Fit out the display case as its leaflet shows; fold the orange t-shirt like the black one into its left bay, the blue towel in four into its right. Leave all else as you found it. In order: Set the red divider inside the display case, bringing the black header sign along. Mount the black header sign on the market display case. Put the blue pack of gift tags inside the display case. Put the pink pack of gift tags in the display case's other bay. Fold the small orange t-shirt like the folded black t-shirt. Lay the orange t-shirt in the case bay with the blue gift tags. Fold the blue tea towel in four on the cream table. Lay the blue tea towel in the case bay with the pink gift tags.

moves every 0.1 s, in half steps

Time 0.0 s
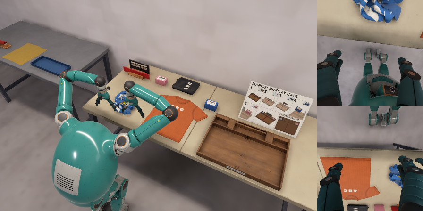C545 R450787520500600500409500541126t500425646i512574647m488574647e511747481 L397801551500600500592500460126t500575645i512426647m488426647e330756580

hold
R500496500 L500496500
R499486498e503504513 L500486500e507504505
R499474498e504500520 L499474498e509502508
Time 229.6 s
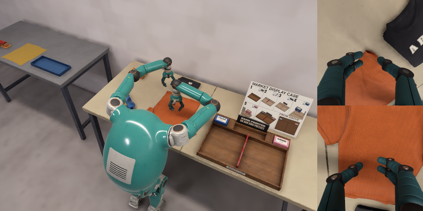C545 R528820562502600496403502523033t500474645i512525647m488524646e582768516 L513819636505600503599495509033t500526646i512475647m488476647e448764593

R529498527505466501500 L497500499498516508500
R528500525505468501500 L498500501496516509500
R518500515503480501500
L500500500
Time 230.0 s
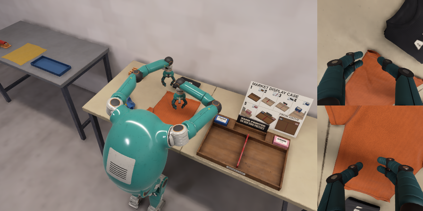C545 R533820567501600500400501502033t500474645i512525647m488524646e584769514 L512819636500600500600500500033t500526646i512475647m488476647e453764591

hold
hold
hold
hold
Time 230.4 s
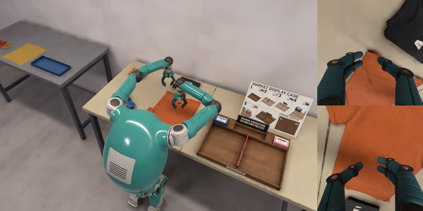C545 R533820567501600500400501501033t500474645i512525647m488524646e583768515 L512819636500600500600500500033t500526646i512475647m488476647e453764591

B499500496
B498502486
L500500500500502500500 B496504471
B494507456
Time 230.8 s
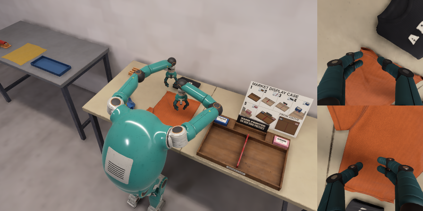C545 R537820562501600499400501507033t500474645i512525647m488524646e584768509 L520820633500600500600500493033t500526646i512475647m488476647e457764591

B492508444
B491509435
B490510430
B490511428
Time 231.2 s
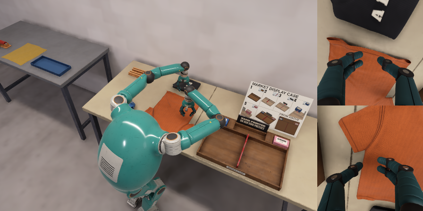C545 R547820547501600499403501524033t500474645i512525647m488524646e584768484 L543819619500600500597500476033t500526646i512475647m488476647e475764589

B490510430
B491509436
B493508446
B494506457
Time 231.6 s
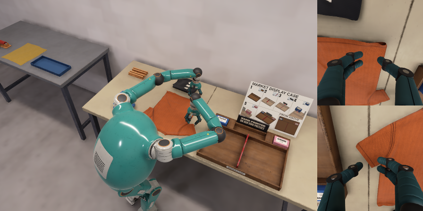C545 R555819526501600499410501544033t500474645i512525647m488524646e579768459 L566819598500600500590500456033t500526646i512475647m488476647e492764583

R500502503 B496504471
L500500500 B498502487
hold
hold
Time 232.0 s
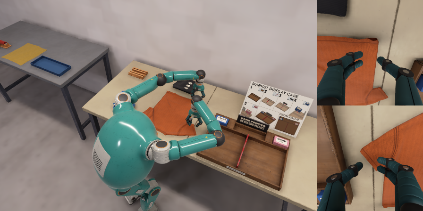C545 R556820523501600499412501547033t500474645i512525647m488524646e577769453 L570819593500600500588500453033t500526646i512475647m488476647e496764581

R512528484502500501500t500502500i500499500m500499500 L517530492501500503500 B500500499
R521554468502500504500t500505499i500496499m500497499 L533556486
R520556468504502505500t500502500i500498500m500499500 L532558483502502504500
R514540483504502505500t500499500 L521540490502502504500
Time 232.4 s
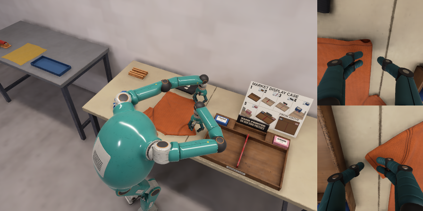C545 R560829517498600501412498548028t500477645i512522646m488522646e578774446 L576829591498600501588503452033t500526646i512475647m488476647e504769570

R506532490i500501501 L508532495e537520419
R503528495t500499500i500501500 L501528498502500501500e520518454
R501526498 L500526500e505514489
R500524500 L500524500e494512513
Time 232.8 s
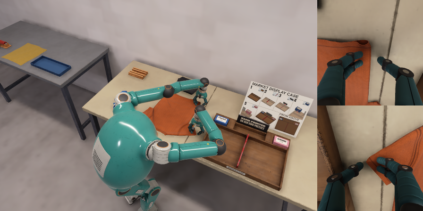C545 R560835516497600502413497548030t500476645i512523646m488523646e578777443 L576835590497600501588504452033t500526646i512475647m488476647e509773559

R500516500 L500516500e491506518
R500512500 L499512502e495504504
R500508500 L500508500e502504494
Le502502494
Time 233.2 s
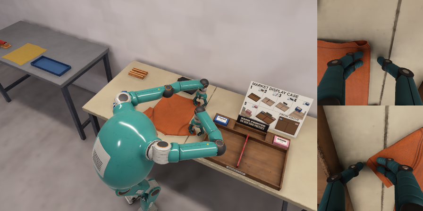C545 R560837516497600502413497548030t500476645i512523646m488523646e578779443 L576837590497600502588504452033t500525646i512476647m488476647e509774561

hold
Rm500501500
Rm500501501
Rt500501500m500500501 Lt500498499i500502499m500502499e496500510
R497504501t500504499i500497500m500497500 L499504502t500495499i500505499m500504499
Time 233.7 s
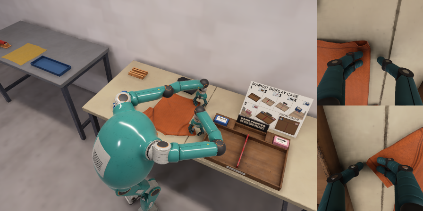C545 R560837516497600502412497548030t500476645i512523646m488522646e578779443 L576837590497600502588504452032t500525645i512476647m488476647e509774561

R496504502t500507498i500495499m500495499 L500504504t500493498i500506498m500505498
R495504504t500508498i500494499m500494499 L497502505t500493498i500506499m500506499e494498513
R496504502t500505499i500496499m500496499 L496502502t500496499
R496504502t500497502i500501501m500501501 L495502504t500496500i500504500m500504500
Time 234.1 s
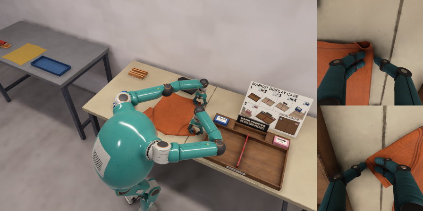C545 R560837517497600502412497548017t500483643i512518645m488517645e578779444 L575837591497600502588504452019t500518643i512482645m488482645e507774564

R494502501t500497502m500502501 L496502502t500498500i500502500m500502500
R494502501t500501500i500500501m500499500 L496500502t500501502i500500502m500501502
R496504502t500506498i500496499m500496499 L496500502t500501501i500499501m500499501
R493504503t500507498i500495499m500495499 L495502504t500497500i500502500m500502500
